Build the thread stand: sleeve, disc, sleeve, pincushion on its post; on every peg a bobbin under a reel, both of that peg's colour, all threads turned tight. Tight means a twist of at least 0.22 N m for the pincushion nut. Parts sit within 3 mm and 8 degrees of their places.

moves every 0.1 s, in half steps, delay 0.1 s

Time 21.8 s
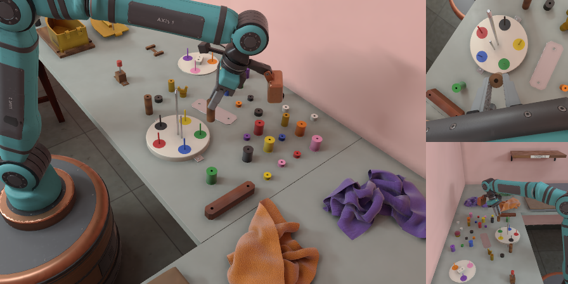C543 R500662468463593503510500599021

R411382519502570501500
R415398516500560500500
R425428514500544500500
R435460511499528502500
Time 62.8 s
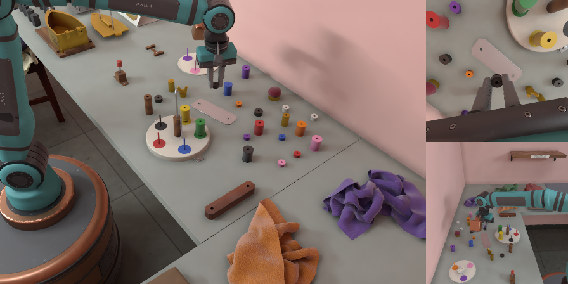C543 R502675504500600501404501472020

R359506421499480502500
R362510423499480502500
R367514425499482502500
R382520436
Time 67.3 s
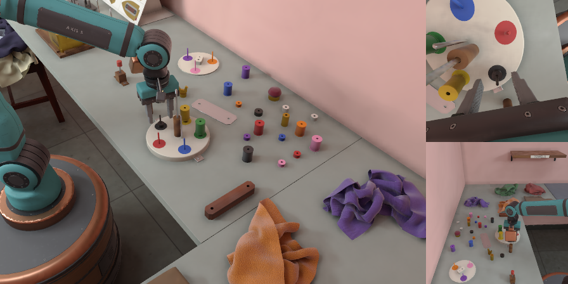C543 R465688482500600500410500457052

R569418527
R599450534
R627484522
R642504500
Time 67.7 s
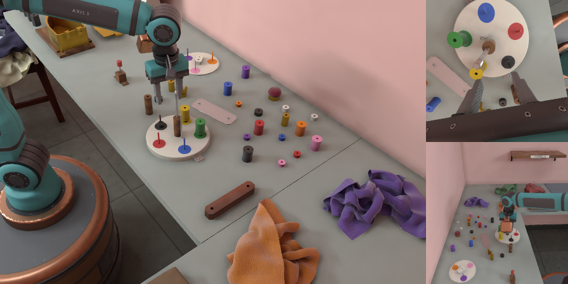C543 R474673485500600500410500457052

R646518464
R643522435
R634524408
R626524395
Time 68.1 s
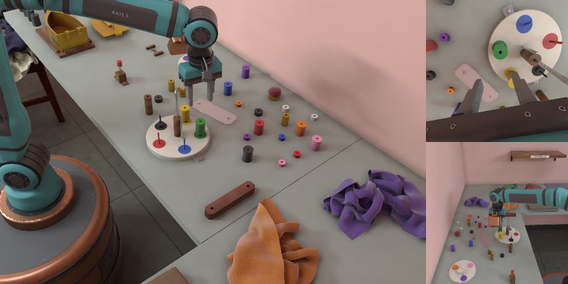C543 R497675482499600500410499457052

R619526386
R613530385
R598536396
R580540413
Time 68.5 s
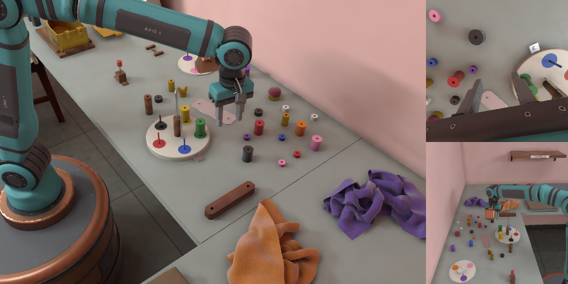C543 R517679465499600501410500457052

R551538441
R529534466
R513522484
hold
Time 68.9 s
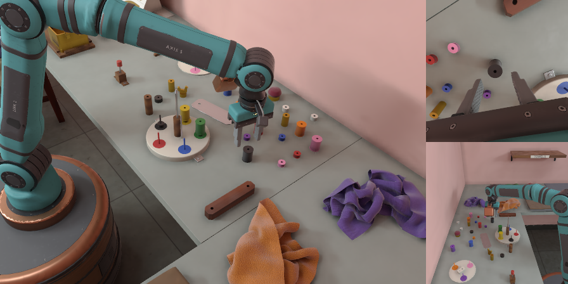C543 R528686454499600501410500457052

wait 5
R497496501
hold
hold
R497504501
R497516501
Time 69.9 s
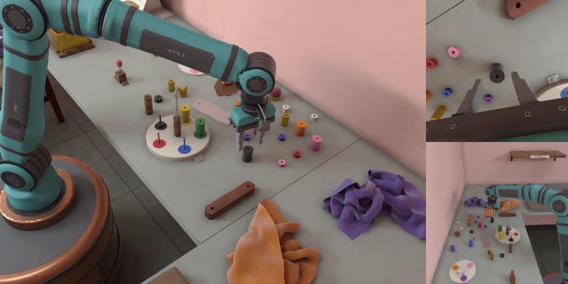C543 R529688453500600500410500457052

R497532501
R497540501
R497538501
R497528501
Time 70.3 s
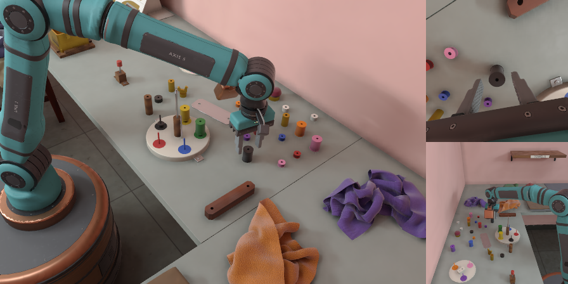C543 R529692453500600500410500457052

hold
R497506501498500499460
R497500501498500499460
R497500501500500500463
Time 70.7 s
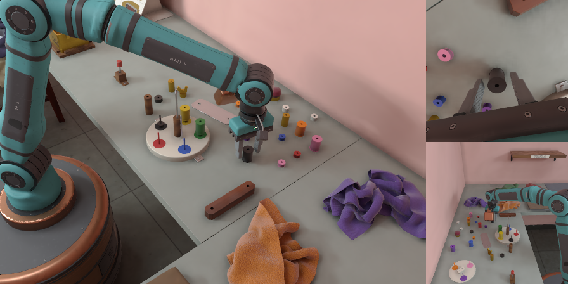C543 R528696453500600500410500457037

hold
hold
hold
R498496499
R497484501
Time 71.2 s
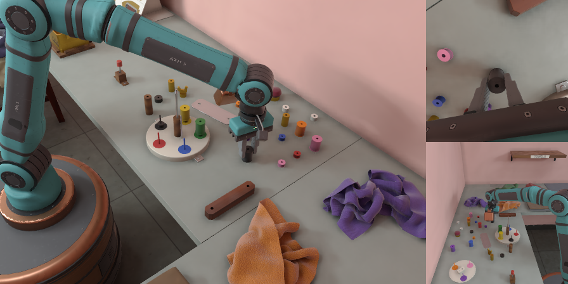C543 R528696453500600500410500457027

R496466503
R487432511
R474406524
R449396550
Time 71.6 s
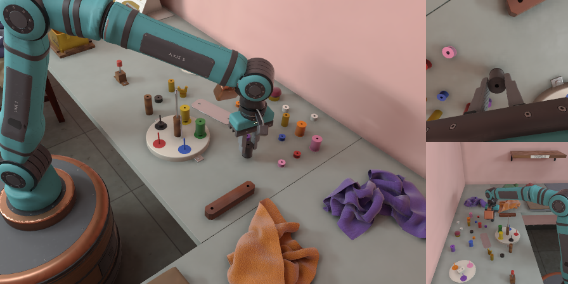C543 R528690454500600500410500457027

R427400574
R404424596
R389448611
R378470616
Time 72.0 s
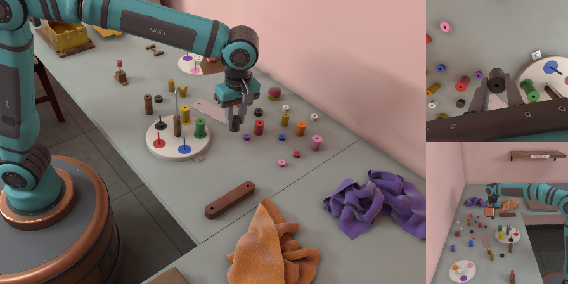C543 R516676465500600500410500457027

R370484613
R357490599
R348492578
R343492541
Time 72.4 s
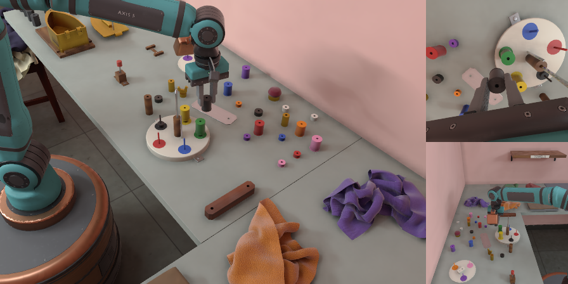C543 R496673483500600499410500457027

R345496506
R361510481
R383522472
R420530476
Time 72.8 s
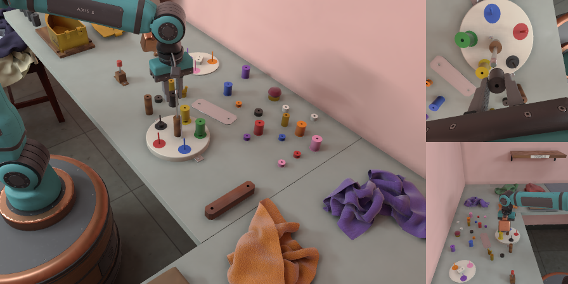C543 R472673484500600500410500457027

R452530484
R477522492
hold
hold
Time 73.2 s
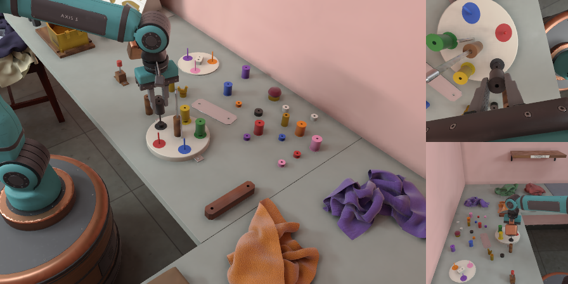C543 R464678482500600500410500457027

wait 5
R498498499
hold
hold
R498502499
R500506500
R499510502
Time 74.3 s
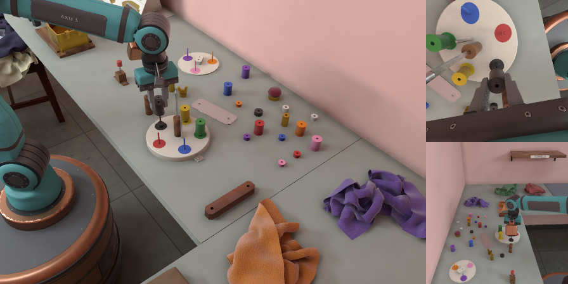C543 R464678482500600500410500457027

R497512501
R497516501
R498520499
R498530499
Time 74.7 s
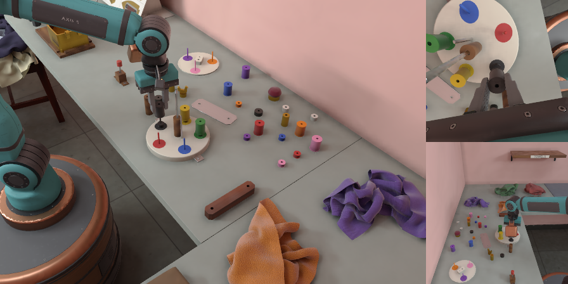C543 R464681482500600500410500457027

R498538499
R498536499
R497528501
hold
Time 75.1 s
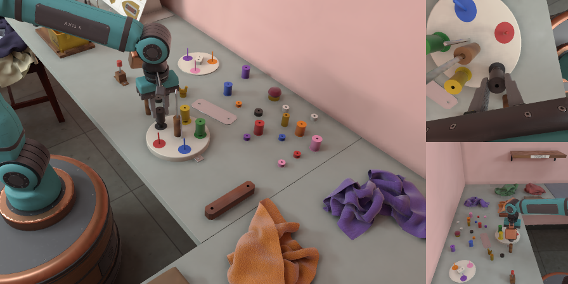C543 R464686482500600500410500457027

R497506501
hold
hold
hold
R498498499500500500525
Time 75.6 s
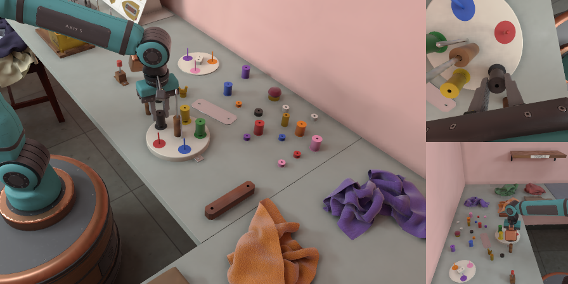C543 R464688482500600500410500457027

R498496499
hold
R498494499
R497484501
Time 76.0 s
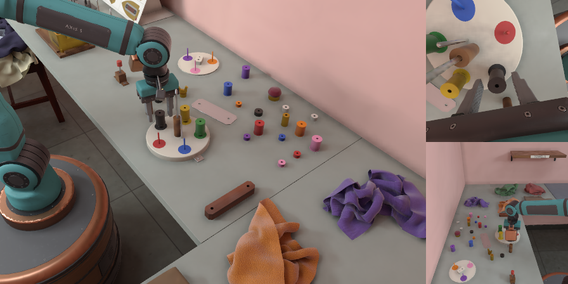C543 R464688482500600500410500457052

R500470500500500500490
R505448503
R520430504501502498500
R553428512500506500500
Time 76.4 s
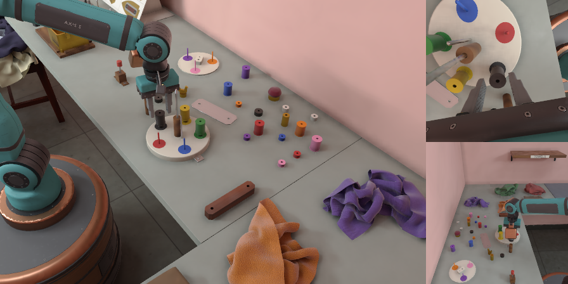C543 R465683482500600500410500457042

R589438520500510500500
R624462527500516500500
R645482529500524500500
R656496521500530500500
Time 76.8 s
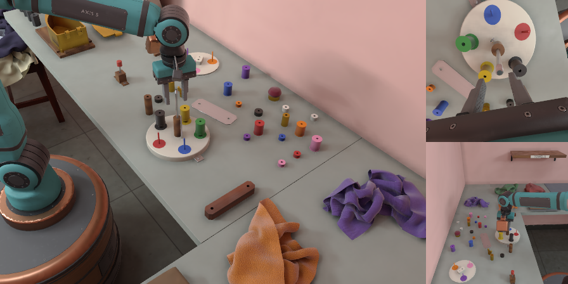C543 R479674485500600500407500463042

R660502510501532498500
R663506491499534497500
R661506474499534497500
R658506457499534497500
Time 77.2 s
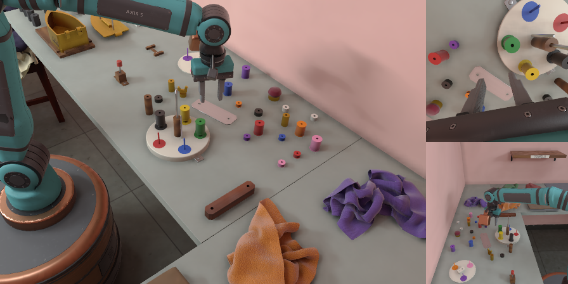C543 R505675486499600500402499480042

R654508443501534498500
R649508432501534498500
R645508423499534497500
R641512416498534499500
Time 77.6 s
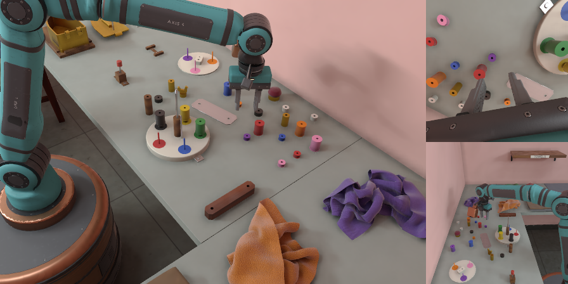C543 R530676477499600501400499499042

R638520414498534499500
R632536416498530499500
R623552422499526497500
R598566439499520497500
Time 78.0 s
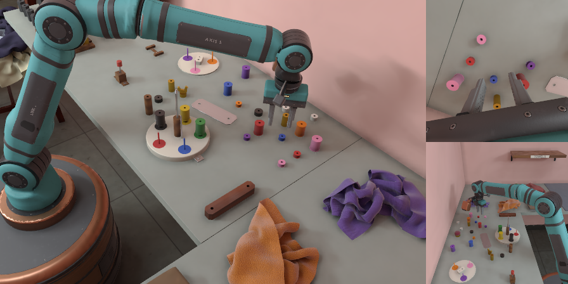C543 R553680464499600500402499517042

R568574457
R538566475
R518548487
R507528495500502500500
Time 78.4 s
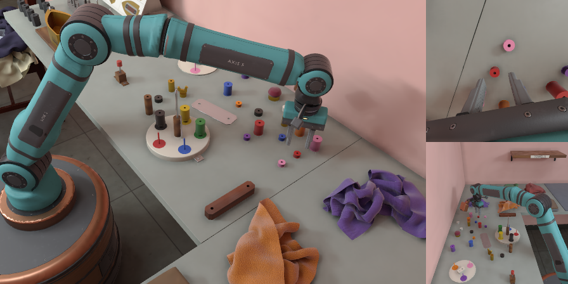C543 R564692457500600500403500524042

hold
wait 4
R497496501
R496494503
hold
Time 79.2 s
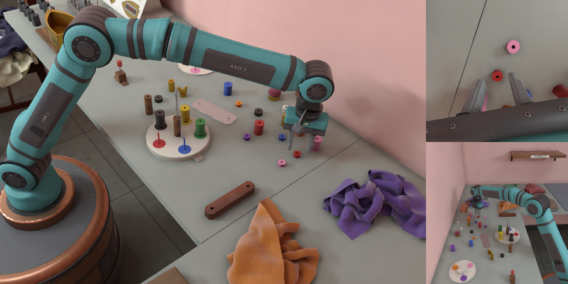C543 R565695457500600500403500525042

hold
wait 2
R497504501
R498512499
R498522499
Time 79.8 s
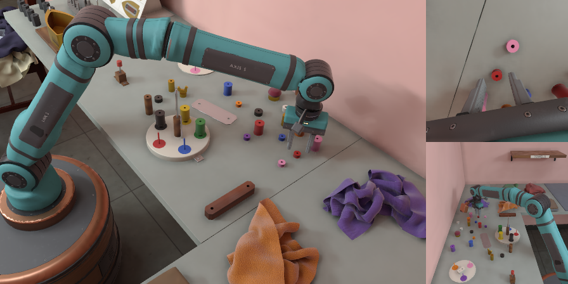C543 R565694457500600500403500525042

R498528499
R497524501
R497518501
R497508501
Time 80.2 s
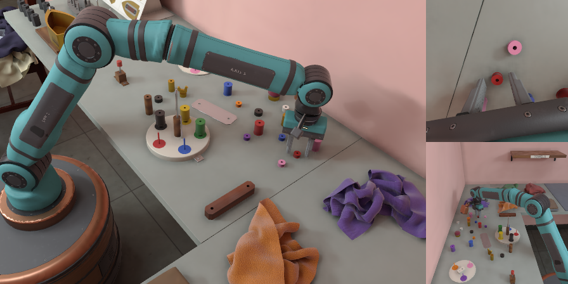C543 R565699457500600500403500525042

R497504501500500500460
R497500501500500500460
R497500501500500500468
hold
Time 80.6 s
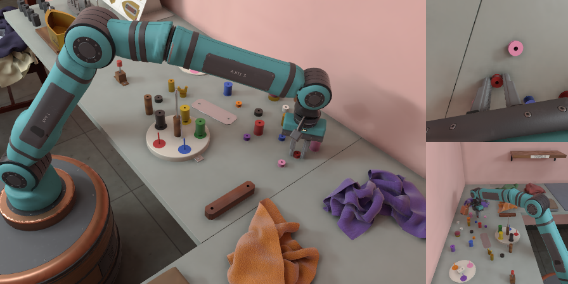C543 R565700457500600500403500525020

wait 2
R497496501
R497484501
R493466501
R478432502501498498500
R458404503499496497500
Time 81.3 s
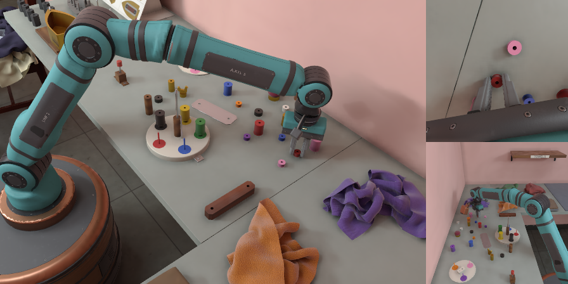C543 R565698457499600500403499525019

R423390505498492499500
R391392506500490500500
R363408507500486500500
R344424508500484500500
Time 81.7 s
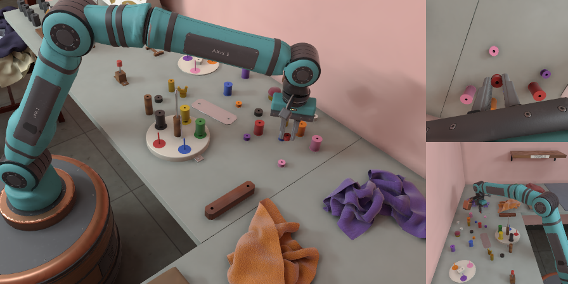C543 R553682457500600500402501521019

R334440510500484500500
R332452511499482502500
R329460511501482503500
R327466510501482503500
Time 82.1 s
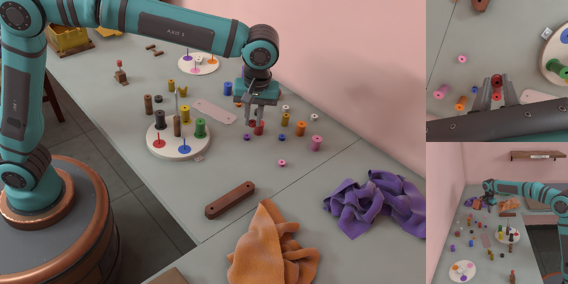C543 R527672459501600500401501511019

R325468510502484501500
R325472510500484500500
R325480510500482500500
R327492510499482502500
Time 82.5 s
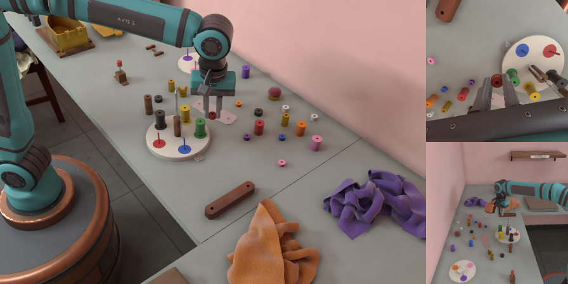C543 R499668460501600500400501502019

R334514510499484502500
R346536509499486502500
R378560508
R411574505501494503500
